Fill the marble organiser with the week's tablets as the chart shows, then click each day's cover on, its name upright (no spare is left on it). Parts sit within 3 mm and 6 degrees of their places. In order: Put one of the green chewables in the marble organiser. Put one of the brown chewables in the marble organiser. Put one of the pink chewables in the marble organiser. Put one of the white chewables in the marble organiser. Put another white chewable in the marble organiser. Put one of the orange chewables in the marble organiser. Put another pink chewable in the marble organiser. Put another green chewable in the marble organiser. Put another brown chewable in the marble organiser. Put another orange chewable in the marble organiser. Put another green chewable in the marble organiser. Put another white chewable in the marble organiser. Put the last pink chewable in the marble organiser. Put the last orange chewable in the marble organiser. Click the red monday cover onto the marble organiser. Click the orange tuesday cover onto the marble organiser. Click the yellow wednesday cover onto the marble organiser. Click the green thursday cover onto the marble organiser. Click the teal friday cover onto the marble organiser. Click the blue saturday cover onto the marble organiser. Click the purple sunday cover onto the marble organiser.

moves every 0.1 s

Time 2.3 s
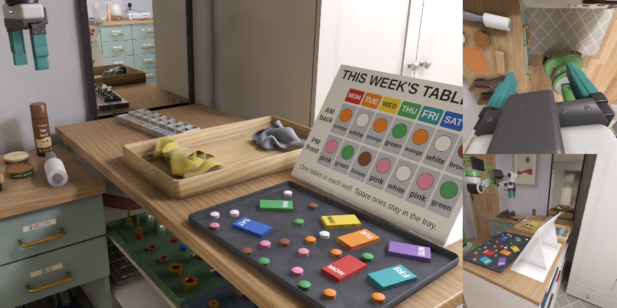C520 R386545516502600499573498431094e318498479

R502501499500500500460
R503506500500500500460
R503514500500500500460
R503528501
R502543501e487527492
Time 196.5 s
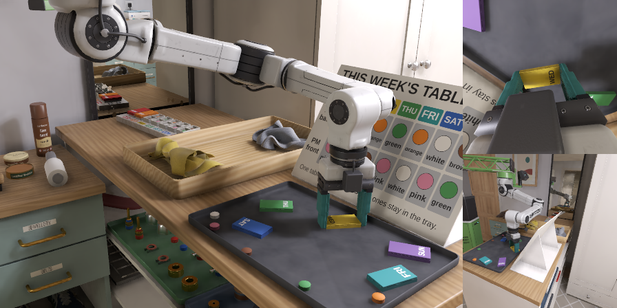C520 R552613462500600500401500488069e509547533

hold
hold
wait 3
R500489501
R499475502
R495461509500499500500e500474511
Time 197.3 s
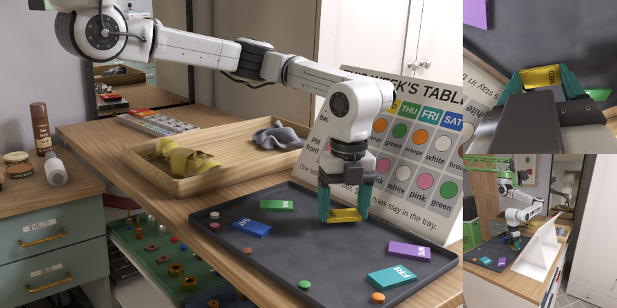C520 R552608462500600500401500488069e509545533

R489454517e495468520
R481459530500497500500
R474471540500496501500
R468486549500495501500
R465496553500494501500e459493545
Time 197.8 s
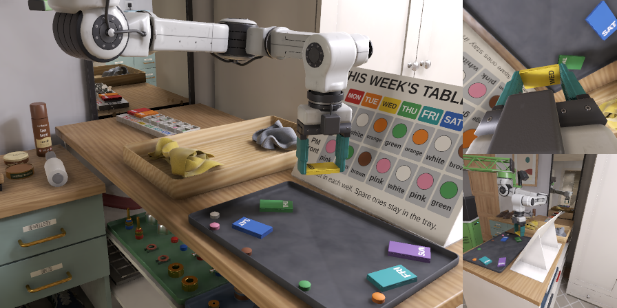C520 R543590476501600500401501484069e499535550

R464502554500494501500
R464503554500494501500
R464503555500495501500
R464502555500495501500e441494534
R465502554500494501500
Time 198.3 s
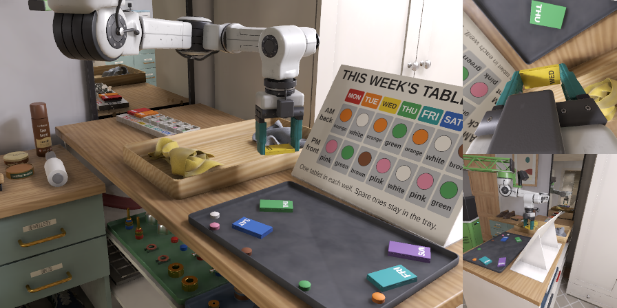C520 R523590503501600500403500474069e470535572

R465502554500494500500
R465503554500494500500
R464502554500494501500e431493514
R465502554500495501500e433490508
R465502554500495500500e433491502
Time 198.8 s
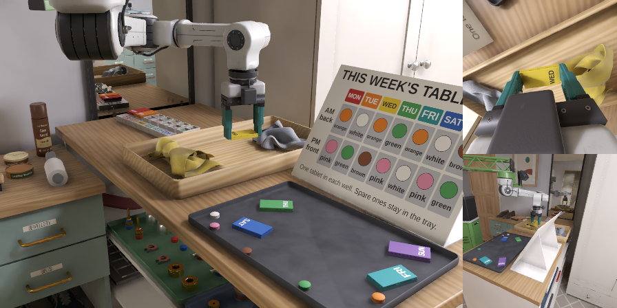C520 R502590534500600499407500463069e433534580

R464502554500494500500
R464502554501494501500
R465502554501494501500
R465502553500495500500e448499486
R465502554500495500500e453499485
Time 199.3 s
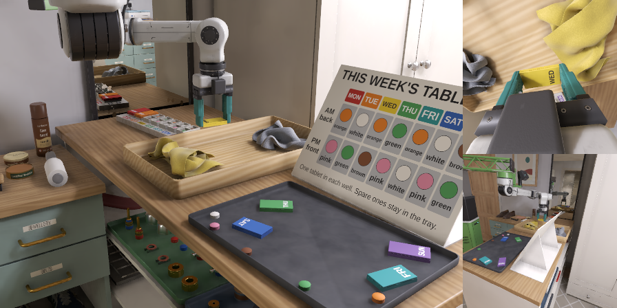C520 R483590562500600499411500454069e402534576

R465502554500494500500e460502484
R465501554501494500500e466502484
R465502554501494500500
R465503553500495501500
R465502554500495501500
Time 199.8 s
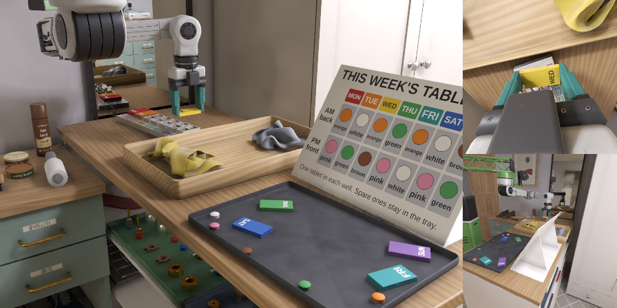C520 R466590587500600499416500446069e385536568

R465501554501494500500
R465502554501494500500
R465502554500494500500
R466503553500494500500
R467509550501495500500
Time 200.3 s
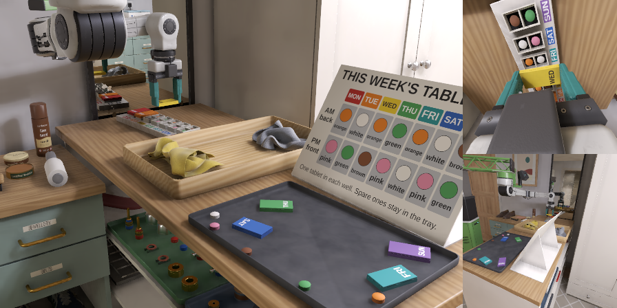C520 R444590617501600499423500436069e382535566

R471517546501496501500
R479525536501497501500
R487530524501497500500
R494528512
R499521505
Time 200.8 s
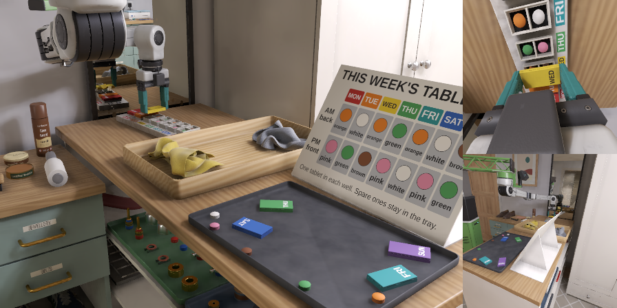C520 R434601632501600499427500432069e386541567

R501512502
R501506501
hold
R501502501
hold
R501502501
R502503501500500501500
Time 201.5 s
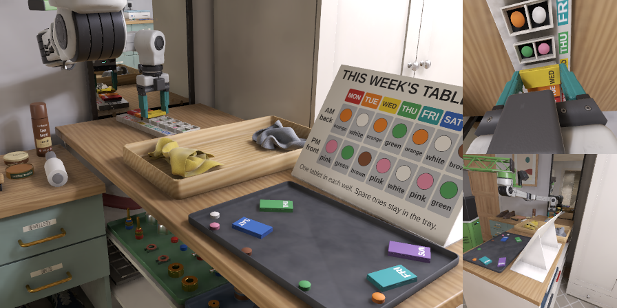C520 R434604633500600500427500432069e386542567

R502505501
R501507501
R500507501
R500507501
hold
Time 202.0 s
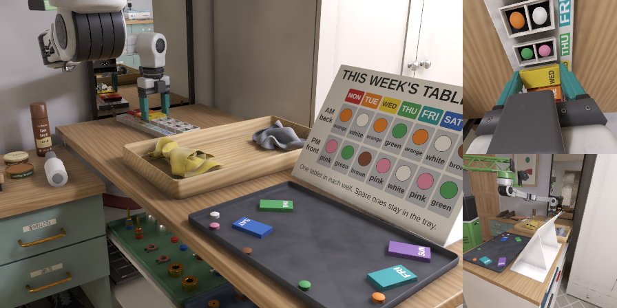C520 R434607633500600500427500432069e387543567

R501504501
hold
hold
R501506501
R501509501
R501511501
R501513501
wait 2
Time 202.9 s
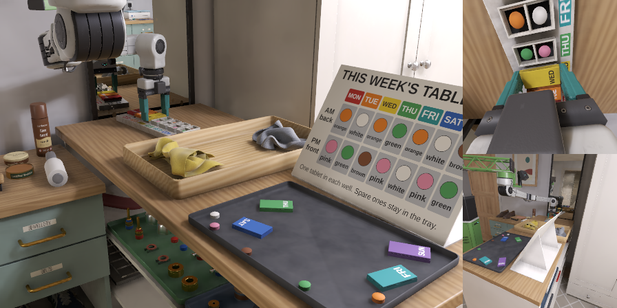C520 R434607633500600500427500432069e387544567

R501509501
R501505501
R501503501
R501502501
R501501501
hold
hold
R501503501
R501505501500501500510
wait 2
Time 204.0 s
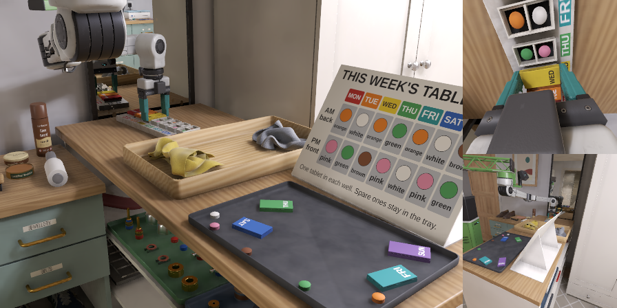C520 R434607633500600500427500432069e387544567

hold
hold
R500502501500500500500
hold
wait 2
R501490501
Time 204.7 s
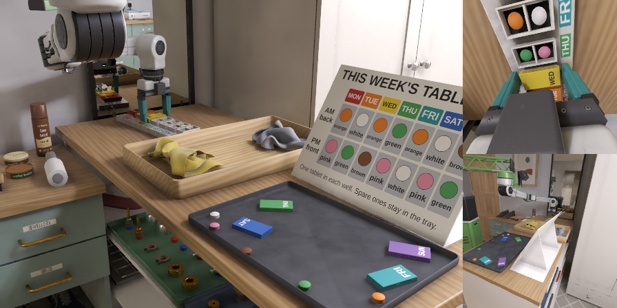C520 R434608633500600500426500432079e387544567

R502477499500499500503
R505465493500496500500
R511462483500492500500e487478497
R519471470499486500500e487485495
R525486458499481500500e487495493
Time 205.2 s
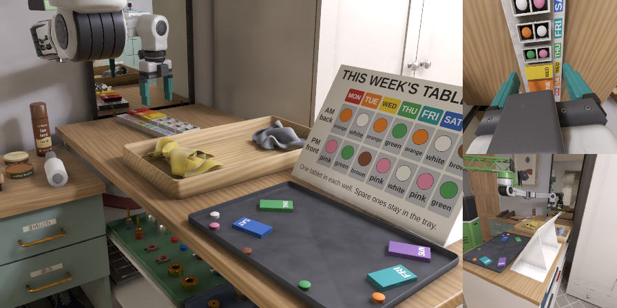C520 R438591625500600500435500424082e383537566

R530497449499478500500e488502492
R532501444499476500500e492505494
R534503442499474500500
R534503441499474500500
R534503442499474500500
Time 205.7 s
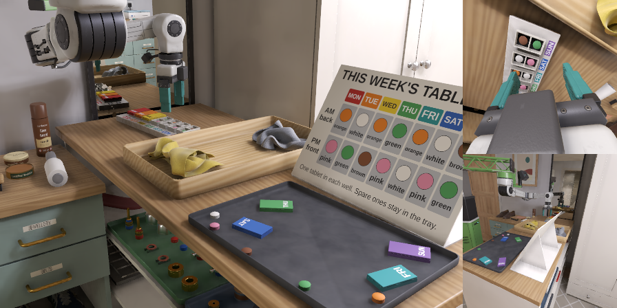C520 R455590597500600500473500404082e380542564

R534502442499474500500e511498507
R535503442499474500500e517490512
R534502442499475500500e524494514
R535503442499475500500e530498516
R535502442499474500500e537490519
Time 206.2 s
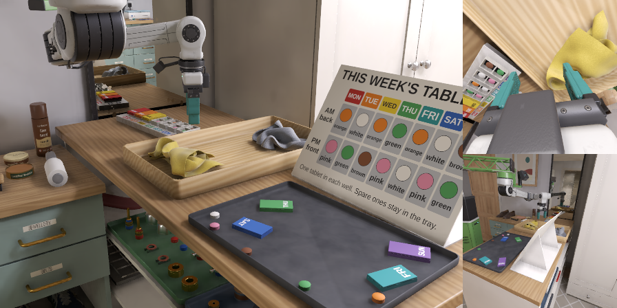C520 R472590566500600500519500402082e391542570

R534502442499474500500e544493519
R534502442499474500500e552503517
R534502442499474499500e561506513
R534502442500474499500e569493512
R534502442500474500500e575490509
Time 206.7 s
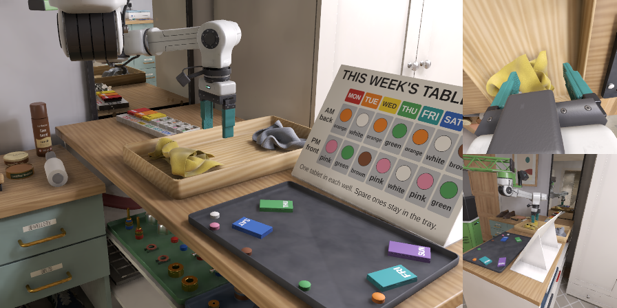C520 R490590535500600500562500422082e420541579

R534502442499475500500e579496501
R533502443499475500500
R533502443499474500500
R534502442499474499500e581493477
R534503443500474499500e578485473
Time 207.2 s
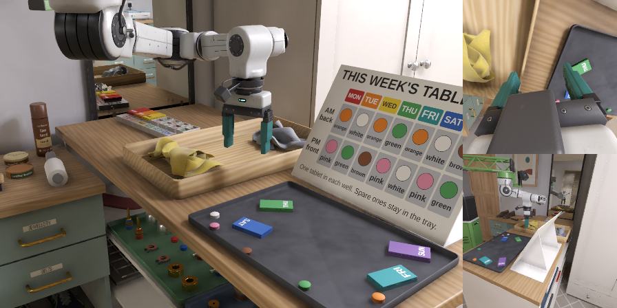C520 R508590505500600500591500458082e462542573

R532510447500476500500e569495467
R528519452499478500500e555510464
R522529463499483499500e537517470
R515535476500489499500e522519478
R508533489500494500500e509516488
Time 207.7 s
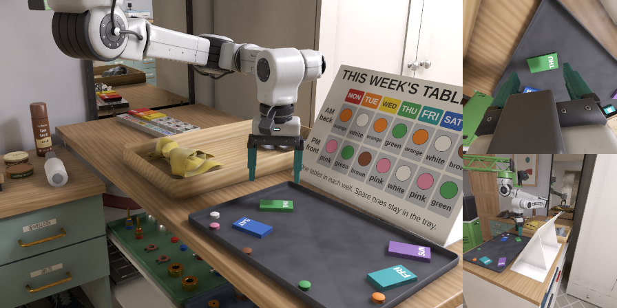C520 R520600482500600500600500490082e487547558

R503525497e502510495
R501515501
hold
R501502501
hold
hold
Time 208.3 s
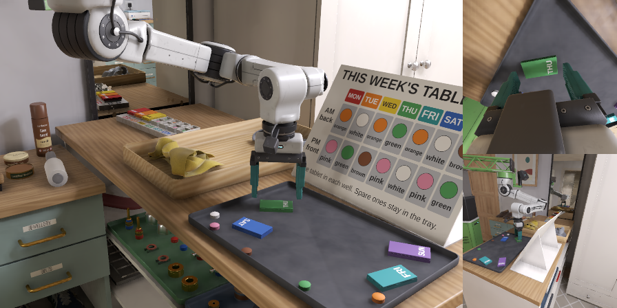C520 R521607481500600500600500492082e487551557

R501511501
R501520501499500500495
R500519501
R500511501500500499500
R500506501
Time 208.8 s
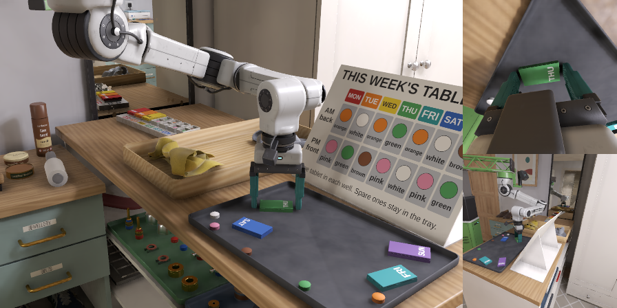C520 R521613481500600500600500493080e485554557

hold
hold
R501501501500500500460
R501501501500500500460
R501502501500500500460
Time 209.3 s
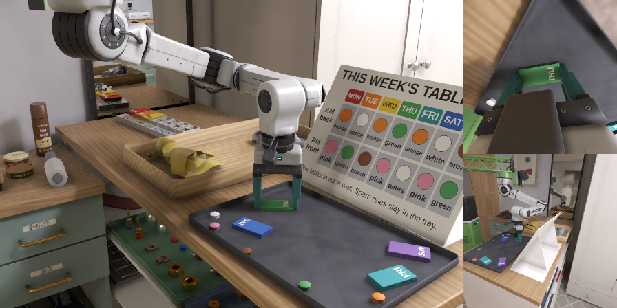C520 R521613481501600500600499493069e485555557

R501502501500500501490
R500502500500500501490
R500502500500500500490
hold
hold
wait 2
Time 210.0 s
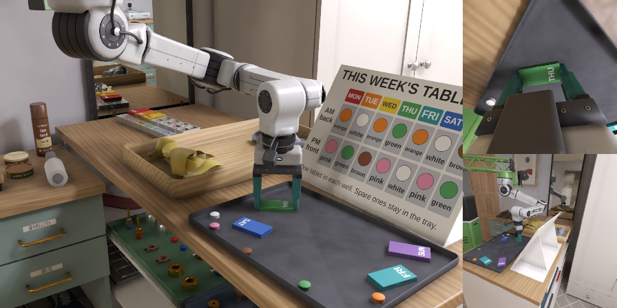C520 R521613481500600500600500493069e485555556

R501489501
R500475503500501500500e506481503
R496461510500504500500e502472509
R491455518500508500500e494468516
R484460531500513500500e479471524
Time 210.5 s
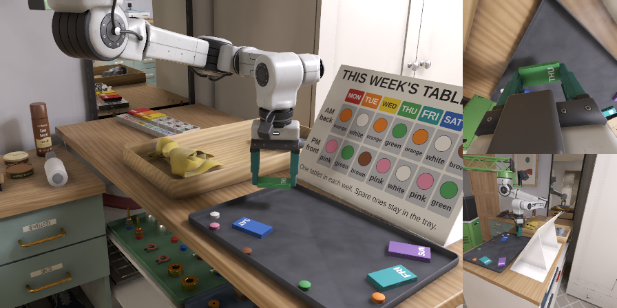C520 R519598485501600500599499487069e484546561

R478471542500519501500e464474530
R473485551500523501500e447480535
R471496555500525501500e437486532
R470502557500525501500e430488528
R470503556500525501500
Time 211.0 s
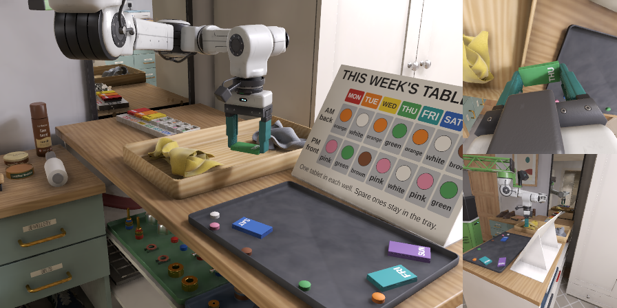C520 R505590510500600500586499449069e455538577

R470502556500525500500
R470502557500526500500
R470502557501526500500
R471502556501526500500e433485496
R471502556500526501500e439490491
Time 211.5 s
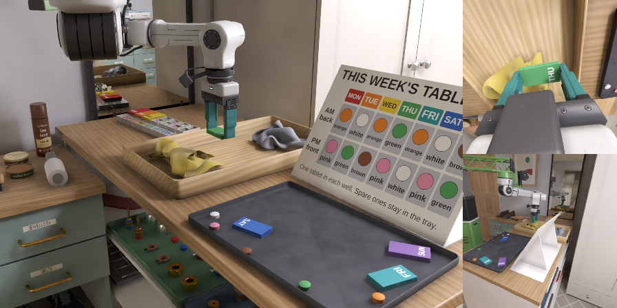C520 R489590539501600500554499416069e416534579

R470502556500526501500e442497487
R471502556500526500500e448503484
R471502556501526500500e455503483
R470502556501526500500e462501483
R470502556501526500500e468498485
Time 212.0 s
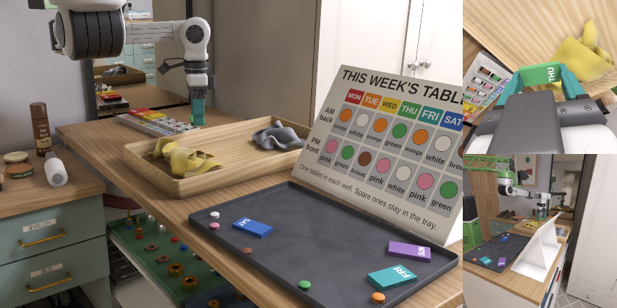C520 R472590568500600499509499400069e390536571

R470502557500525500500e475498487
R471501557500526500500
R471502556501526500500e485498491
R471502556501526500500e488498493
R471502556501526500500e494494497
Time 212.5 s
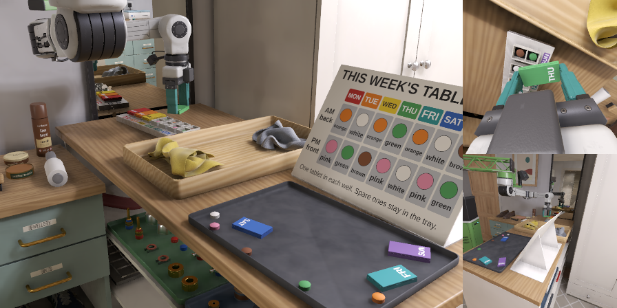C520 R456590597500600499464499407069e381537565

R471503556501525500500e496490499
R472509553501524500500
R475517548501522500500
R482525537501517500500
R489530525501512500500
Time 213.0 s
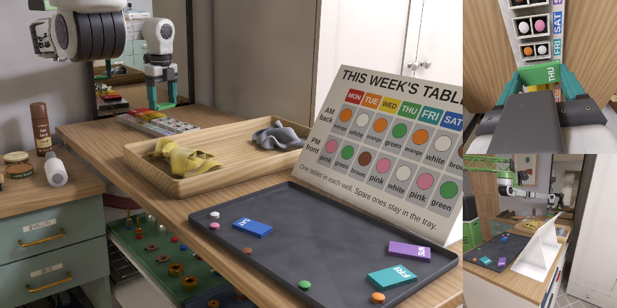C520 R442596622501600499430500428069e383537566

R496528513
R500522505
R502512502500501501500
R502506501
R501503501500500500500
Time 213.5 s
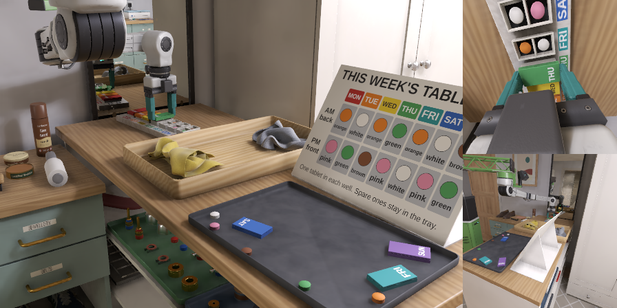C520 R440604626500600499426500432069e385541567

hold
hold
hold
R502504501
R501506501
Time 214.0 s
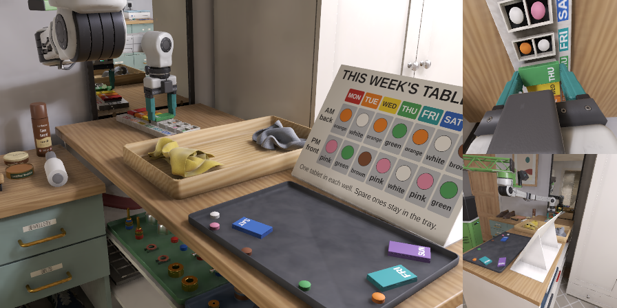C520 R441605625500600500426500432069e385542567

R501507501
R500507501
R501506501
hold
R501503501
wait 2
R501506501
R501509501
R501511501
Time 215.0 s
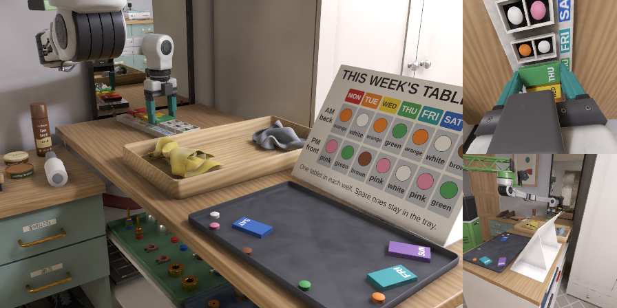C520 R441607625500600500427500432069e385543566

R501513501
R500513501
hold
R500509501
R501505501
R501503501
R501502501
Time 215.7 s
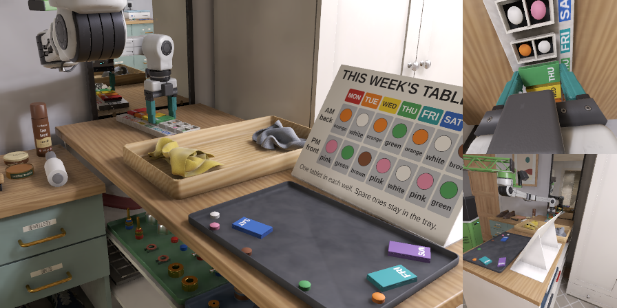C520 R441607626500600500426500432069e385543567

R500501501
hold
hold
R501503501
R501505501501500500510
hold
R501505501500500500500
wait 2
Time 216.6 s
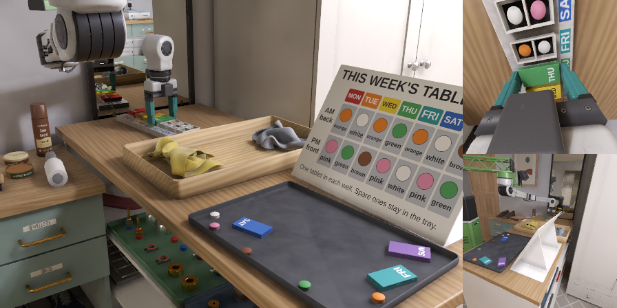C520 R441608626500600500426500432079e385544567

hold
R500502501
hold
hold
R501502501
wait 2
R501490501
R502477499500500500503
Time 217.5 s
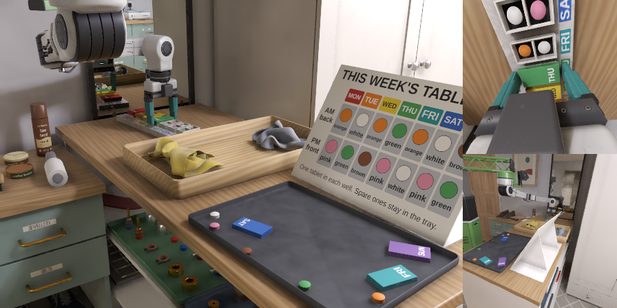C520 R441606625500600500426500432079e385543566

R505465493
R510462484500501500500
R518472470500502500500
R525486458e491490496
R530496450499502500500e494495497
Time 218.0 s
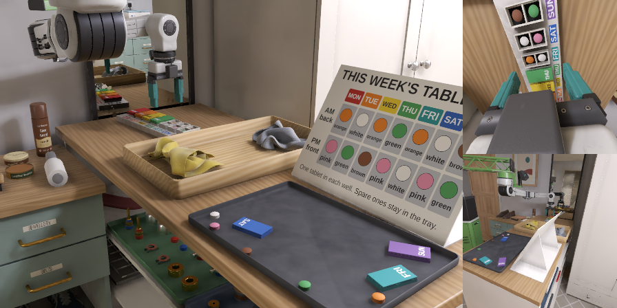C520 R446591616500600501425501433082e381537566

R532500445499503500500e498498499
R534503443499503500500
R534503443499503500500
R534503443499503500500
R534502443e520503510
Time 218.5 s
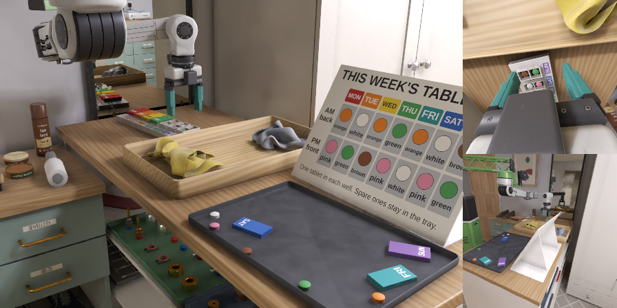C520 R463590587500600501422501437082e385539567

R534502443499502500500e526500513
R534502443499503500500
R534503443499503500500
R534502443500503500500
R534502444500503500500
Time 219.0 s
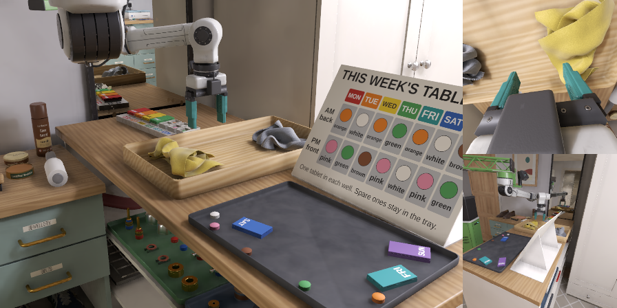C520 R481590556500600500420500441082e404542575

R534502444499503500500e559501513
R533502444499502500500e566498509
R533501443499502500500e571485507
R534501443499503500500e575483502
R534502444500503500500e580490492
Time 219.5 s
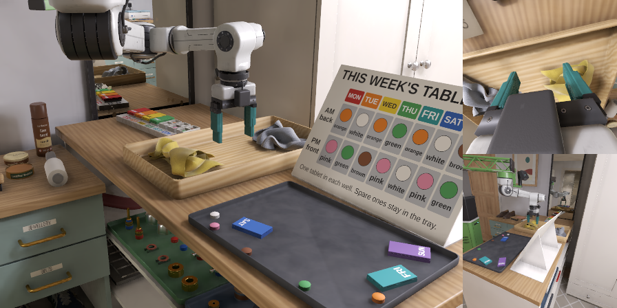C520 R500590523500600500417500445082e440539579

R534502444500503500500
R534501444499503499500
R533501443
R533502443499502500500
R533502444500503500500e566494459
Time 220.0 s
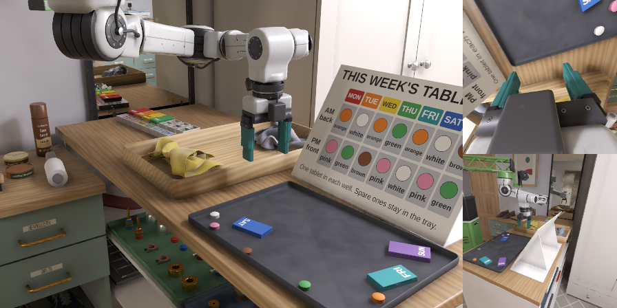C520 R518590493500600500414500449082e478541566

R534502444500503500500
R534501444500503499500
R533501444499503499500
R533501444e543493447
R534502444499502500500e539492444
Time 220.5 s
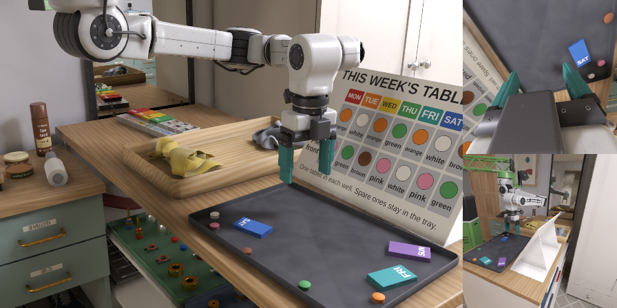C520 R535590463500600500412500453082e506540541

R535502444500503499500e535491441
R534501444500503499500e530490440
R534500444499503499500e525490439
R534502445499503499500e520492437
R533510448e514496439
